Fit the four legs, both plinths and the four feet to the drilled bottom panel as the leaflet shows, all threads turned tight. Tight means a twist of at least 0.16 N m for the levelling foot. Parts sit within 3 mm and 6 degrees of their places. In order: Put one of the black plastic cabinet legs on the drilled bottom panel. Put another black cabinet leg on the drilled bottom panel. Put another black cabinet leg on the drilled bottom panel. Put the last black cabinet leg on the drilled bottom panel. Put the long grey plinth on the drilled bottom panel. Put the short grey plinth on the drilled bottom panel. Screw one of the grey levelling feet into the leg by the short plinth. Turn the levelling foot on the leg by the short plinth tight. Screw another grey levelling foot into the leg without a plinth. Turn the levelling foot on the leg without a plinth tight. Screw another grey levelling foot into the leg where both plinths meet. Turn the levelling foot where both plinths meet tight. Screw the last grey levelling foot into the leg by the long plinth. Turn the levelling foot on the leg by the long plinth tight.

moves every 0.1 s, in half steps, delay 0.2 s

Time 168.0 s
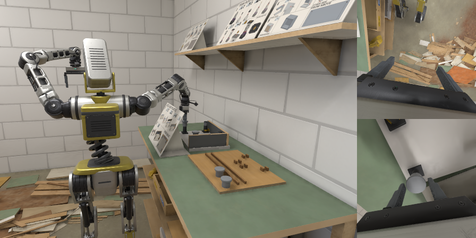C513 R514607689499600500518500402059e499526624 L338536626500600500404500472110e304497564

R500500500500394500500
R501502498502394501500
R500500500503394499500
R500500500503396499500
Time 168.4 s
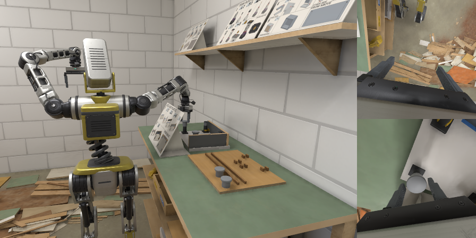C513 R514607689499600500583501444059e502529622 L338536626500600500404500471110e304497564

R500500500500396500500
R500500500500394500500
R500500500501394498500
R500500500503394499500
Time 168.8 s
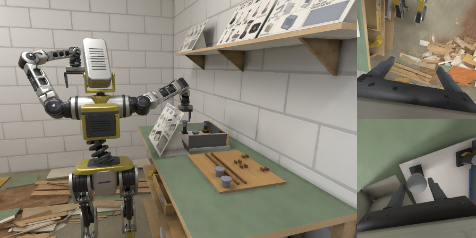C513 R514607689499600500598501522059e505532620 L338536626500600500404500471110e304497564

R500500500502418501496
R500500500500462500500
R500500500500492500496
hold
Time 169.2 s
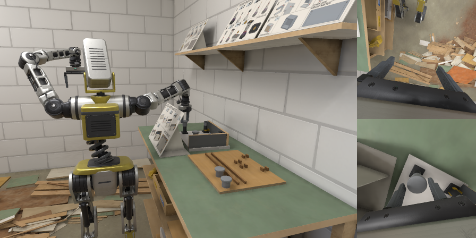C513 R514607689499600501557500582055e507534619 L338536626500600500404500472110e304497564

R500500500500500500496
hold
R500500500500500500496
hold
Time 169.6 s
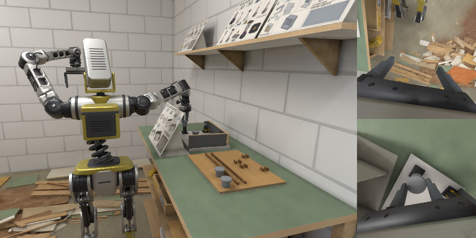C513 R514607689499600501554500584049e507534619 L338536626500600500404500471110e304497564

R500500500500524500496
R500500500498568499500
R500500500497596501500
R501500498497604501500e494494504
R499500497497606501500
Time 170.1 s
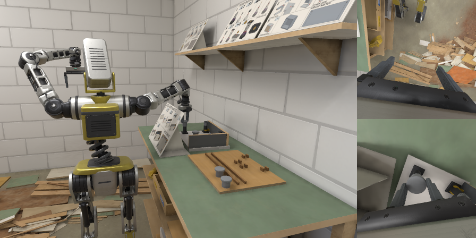C513 R514607689499600501572500569049e506533620 L338536626500600500404500471110e304497564

R499500497497606501500
R498500499497606501500
R498500499497606501500
R498500499499606502500
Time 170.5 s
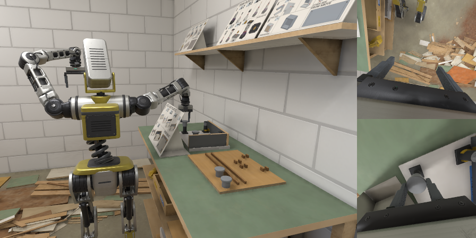C513 R514607689499600500600501496049e504531620 L338536626500600500404500471110e304497564

R498500499500606500500
R498500499497606501500
R498500499497606501500
R500500500497606501500
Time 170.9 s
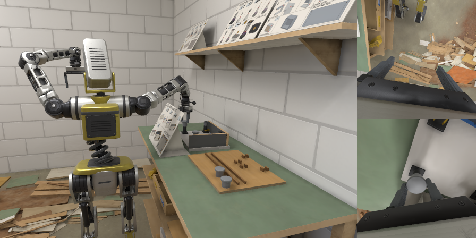C513 R514607689499600501558501418049e500527622 L338536626500600500404500472110e304497564

R500500500497606501500
R501500498497606501500
R499500497497604501500
R499500497497604501500
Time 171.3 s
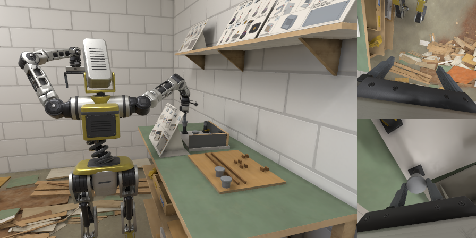C513 R514607689499600501490501400049e497525624 L338536626500600500404500471110e304497564

R499500497496606500500
R497500496496606500500
R497500496496606503500
R496500498498608504500
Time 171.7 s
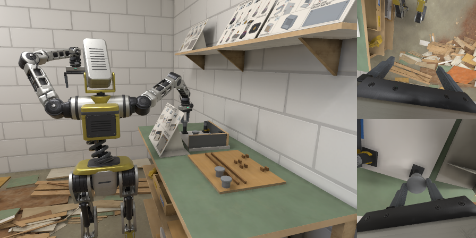C513 R514607689499600501422500438049e493522627 L338536626500600500404500471110e304497564

R498500499499610502500
R498500499497586501500
R500500500499544502500
hold
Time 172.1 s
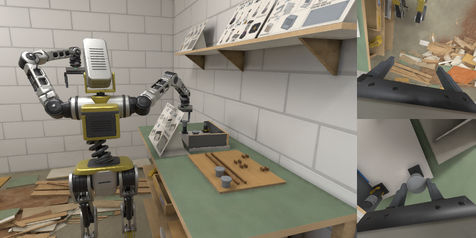C513 R514607689499600501401499512050e487521630 L338536626500600500404500472110e304497564

R500502500500506500500
hold
hold
R500502500500504500511
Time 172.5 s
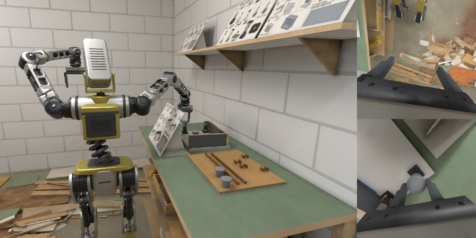C513 R514607689499600501404499529049e486521631 L338536626500600500404500472110e304497564

hold
R500500500500504500500
hold
R500482500500490500500
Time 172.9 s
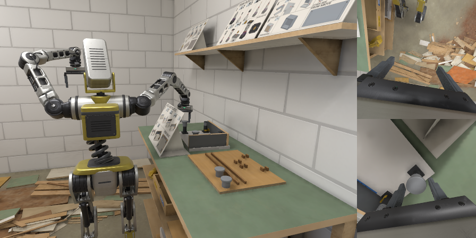C513 R514607689499600500405499530060e486521631 L338536626500600500404500472110e304497564

R500454500500466500500
R500430500500466500500
R501418498499488497500
R500434500499510497514
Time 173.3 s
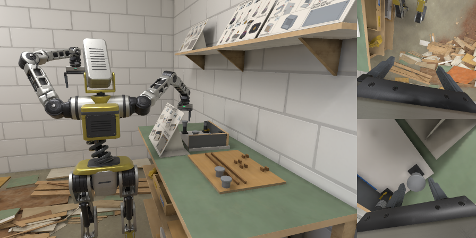C513 R514602689499600500402499519060e486519629 L338536626500600500404500471110e304497564

R500468500498530499500
R500494500499530502500
R500500500500514500500
R500500500
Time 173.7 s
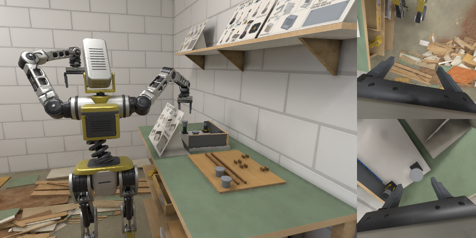C513 R514589689500600500403500524074e484514627 L338536626500600500404500471110e304497564

R500500500
hold
hold
hold
B499500500
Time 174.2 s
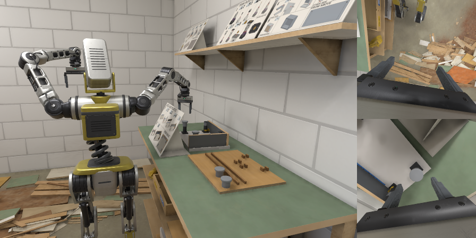C513 R514589689500600500404500530074e483514627 L338536626500600500404500472110e304497564

B496500500
B490500500
B483500500
B475500500
B468500500
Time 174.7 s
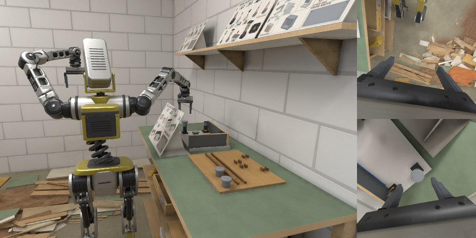C513 R514589687500600500404500529074e484514625 L338536624500600500404500471110e304497562

B462500500
B457500500
B452500500
B446500500
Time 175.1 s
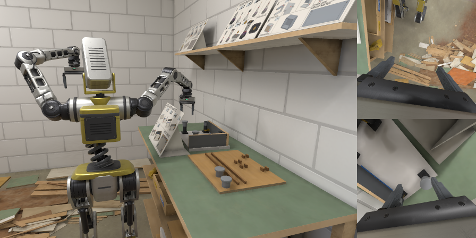C513 R518589674500600500404500529074e488514612 L342536611500600500404500471110e308497549

B442500500
B438500500
B435500500
B432500500
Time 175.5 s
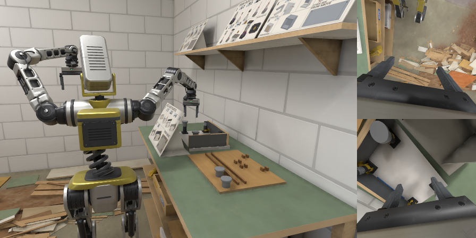C513 R525589652500600500404500529074e495514590 L349536589500600500404500471110e315497527

B431500499
B430500499
B429500500
B429500500
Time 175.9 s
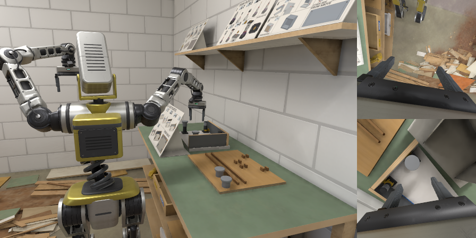C513 R533589623500600500404500530074e503514561 L357536560500600500404500472110e323497498

B431500500
B433500500
B435500500
B438500500
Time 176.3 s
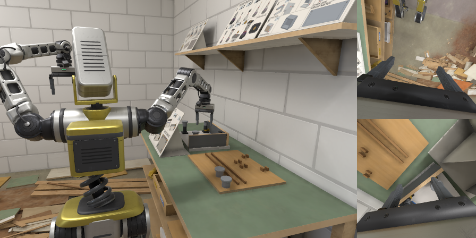C513 R543589589500600500404500530074e514514524 L367536526500600500404500472110e334497461

B443500500
B447500500
B452500500
B457500500
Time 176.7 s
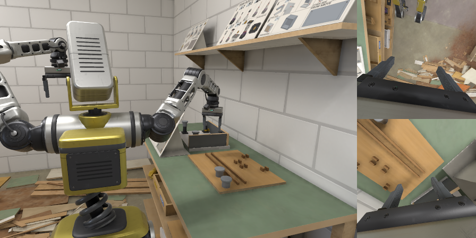C513 R550589566500600500404500530074e520514504 L374536503500600500404500472110e340497442

B463500500
B469500500
B476500500
B483500500
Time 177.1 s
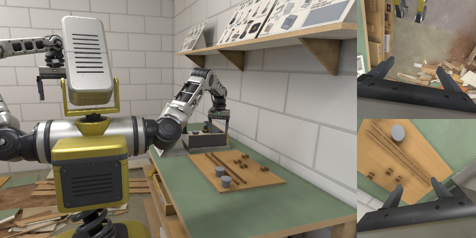C513 R556589547500600500404500530074e525514485 L380536485500600500404500472110e345497423

B491500500
hold
hold
hold
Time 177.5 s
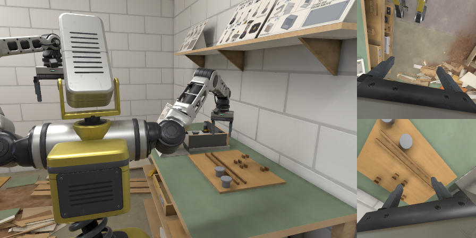C513 R558589540500600500404500530074e528514478 L382536477500600500404500472110e348497415

hold
R499500475500480500500
R497500447500458500500
R497498422500438500500e530452428
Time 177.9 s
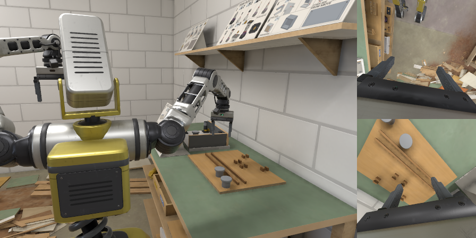C513 R558589540500600500404500530074e527514478 L382536477500600500404500472110e348497416

R498498405500424500500e551458403
R497500400500418500500e566474387
R496502397500416500500e568492382
R496500397498416499500e552500387
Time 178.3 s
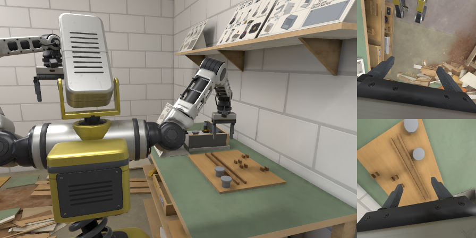C513 R557589524500600500401500486074e534504462 L382536477500600500404500472110e348497416

R496500397498416499500
R496504397498416499500
R498512401497420501500
R499546426497442501500e530530437
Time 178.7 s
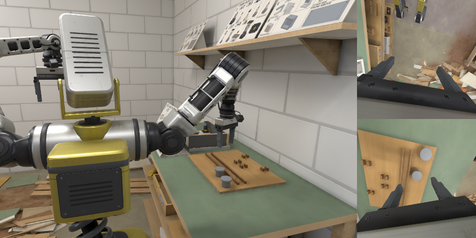C513 R556589502500600501430501429074e546503437 L382536477500600500404500472110e348497416

R501578458498468499500e535540480
R499588484498486499500e528532516
R500580496
R501560498
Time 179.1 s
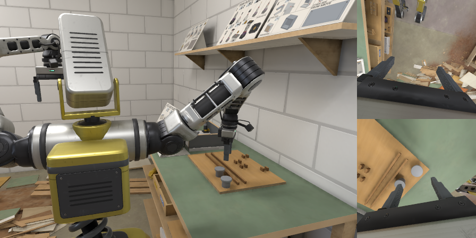C513 R555599486500600501468501405074e552508423 L382536477500600500404500472110e348497416

R501538498
R500518500
hold
hold
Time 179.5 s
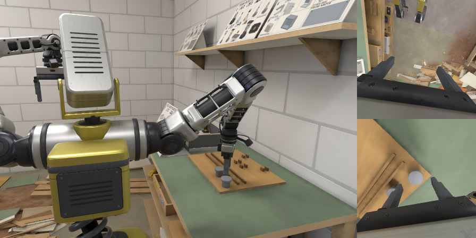C513 R555613485500600500470500405074e555512429 L382536477500600500404500472110e348497416

hold
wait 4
R501500503
hold
hold
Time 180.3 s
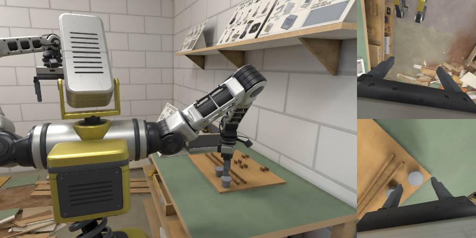C513 R555613485500600500469500405074e555513429 L382536477500600500404500472110e348497416

hold
R499524502
R500548504498500499500
R500548504
R501536503
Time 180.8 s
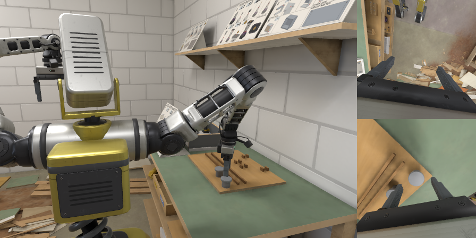C513 R555615486500600500470500405074e556514431 L382536477500600500404500472110e348497416

R500518500
hold
R500500500
R500500500500500500495
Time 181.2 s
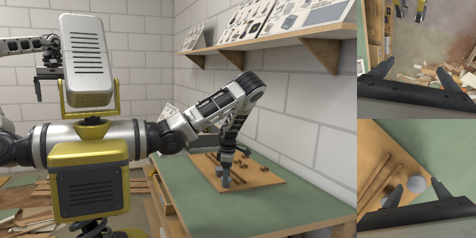C513 R555623486500600499469500405074e558517436 L382536477500600500404500472110e348497416

hold
R500500500500500500495
hold
R500500500500500500495
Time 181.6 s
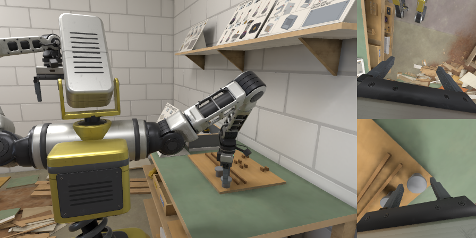C513 R555623486500600500469500405064e558517436 L382536477500600500404500472110e348497416

hold
R500500500500500500495
hold
R500500500500500500495
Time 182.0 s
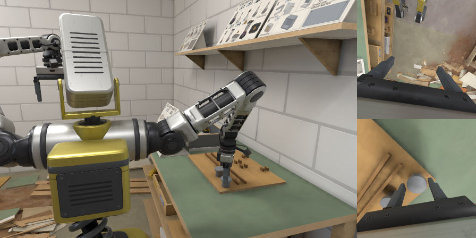C513 R555623486500600500469500405059e558517436 L382536477500600500404500472110e348497416

hold
R500500500500500500495
hold
R500500500500500500495
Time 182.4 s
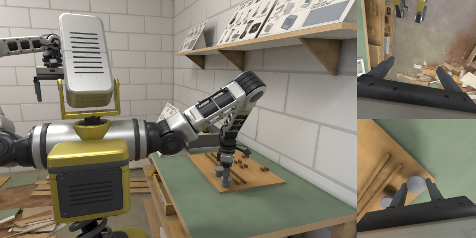C513 R555623486500600500469500405049e558517436 L382536477500600500404500472110e348497416

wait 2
R500468500
R500434500
R500406500
R500392500500498500500e479468444
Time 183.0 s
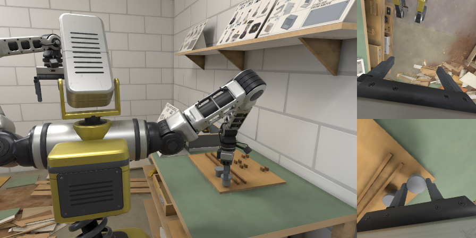C513 R556616486500600500469500405049e556514432 L382536477500600500404500472110e348497416

R501386507499486502500
R504394518499470502500e501502462
R506426537500442500500e525532490
R510462552500418500500e536548522
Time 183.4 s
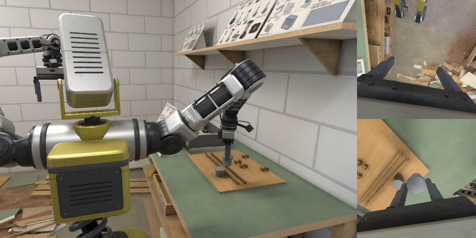C513 R556595487500600500477500403049e552509423 L382536477500600500404500472110e348497416

R512486560500408500500
R510498561500406500500
R509500558500406500500
R511502559500406500500
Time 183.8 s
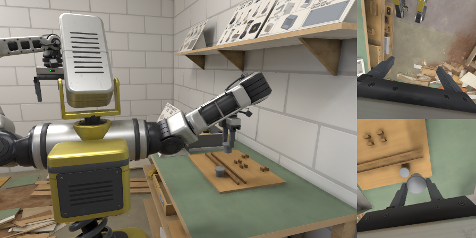C513 R558587500500600500546500411049e560520429 L382536477500600500404500472110e348497416

R511502557502406501500
R509502554502412501500
R507500544501430498500e502530541
R505500530501450498500e499516529
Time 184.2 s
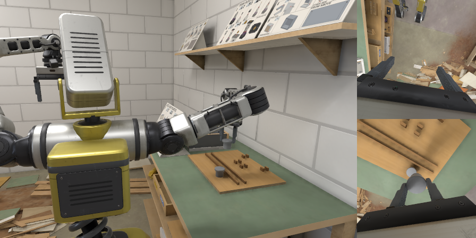C513 R560587511499600500589501454049e563528438 L382536477500600500404500472110e348497415

R503500517502474501500
R502500505502492501500
hold
hold
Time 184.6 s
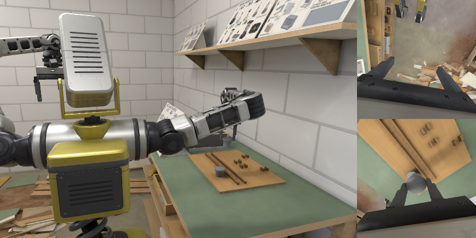C513 R561587517499600500599501484049e563533445 L382536477500600500404500472110e348497415

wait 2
B502500500
B508500500
B517500500
B526500500
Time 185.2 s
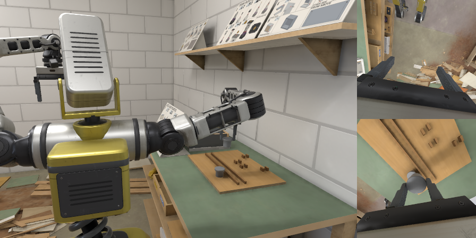C513 R561587517499600501599501484049e563533446 L382536478500600500404500472110e347497417

R498500504498500499500 B534500501
R499500502 B542500501
B549500500
B554500500
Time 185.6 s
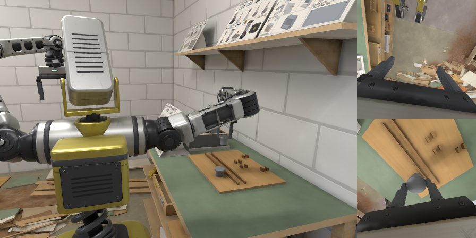C513 R558587527500600500599500484049e560533455 L379536487500600500404500472110e345497426

B559500501
B563500501
B566500501
B568500500
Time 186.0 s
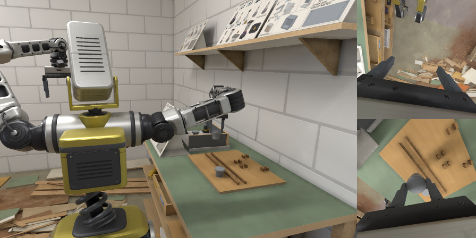C513 R551587550500600500599500484049e553533478 L372536510500600500404500471110e338497448

B568500500
B568500501
B567500501
B564500501
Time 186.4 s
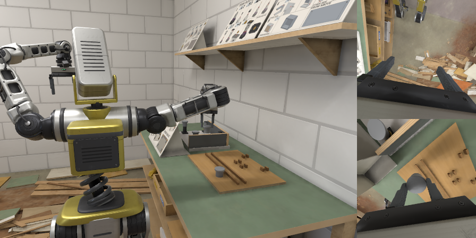C513 R542587579500600500599500485049e545533507 L363536539500600500404500471110e329497477

B560500501
B555500500
B549500500
B542500500
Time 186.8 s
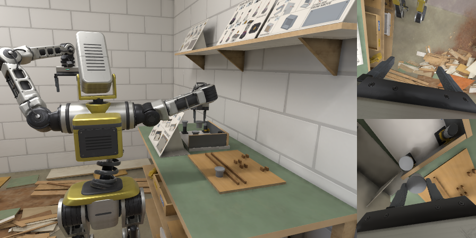C513 R533587610500600500599500485049e535533541 L354536569500600500404500471110e319497510

B535500501
B528500501
B519500500
B510500500
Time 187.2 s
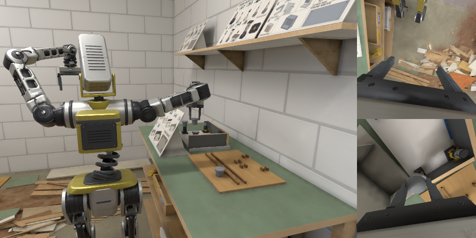C513 R527587627500600500599500485049e530533557 L348536586500600500404500471110e315497525

hold
hold
hold
hold
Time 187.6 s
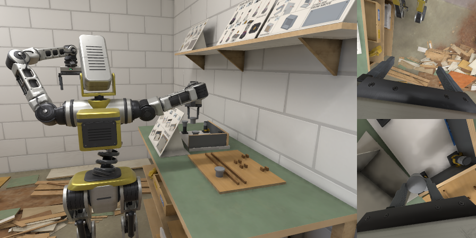C513 R526587631500600500599500485049e529533559 L347536590500600500404500471110e314497528

hold
R514500498500478500500
R530500495500454500500
R543500495500434500500
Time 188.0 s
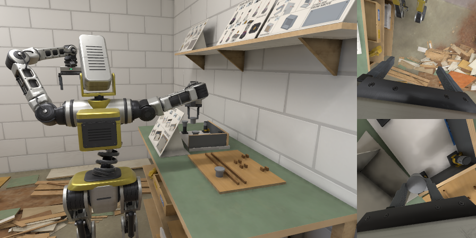C513 R526587631500600500599500487049e529533559 L347536590500600500404500471110e314497528

R553500493500418500500
R557500494500412500500
R557500494500412500500
R556500493501410498500
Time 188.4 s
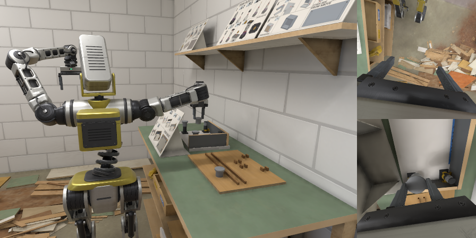C513 R537587630499600500592501540049e530536558 L347536590500600500404500471110e314497528

R556500493499410497500
R557500494499410497500
R557500494500410500500
R556500493500410500500
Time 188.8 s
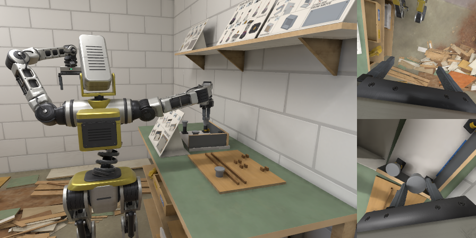C513 R549587628500600500546500589049e531538559 L347536590500600500404500471110e314497528

R556500493500410500500
R556502493498412499500
R554504492499414497500
R546518494501426498500
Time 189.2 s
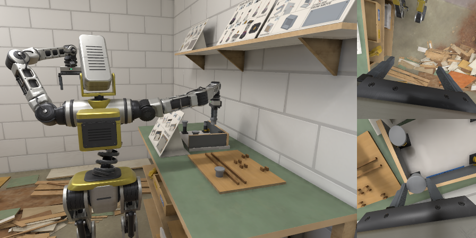C513 R562587627500600500479500598049e530542562 L347536590500600500404500471110e314497528

R538532497500442500500
R521538499500466500500
R506534501
R502520501
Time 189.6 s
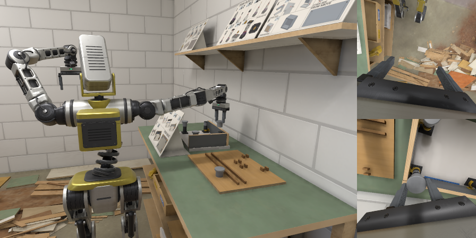C513 R571592625500600500435500576049e529543567 L347536590500600500404500471110e314497528

R500508500
R499500502500498500500
hold
hold
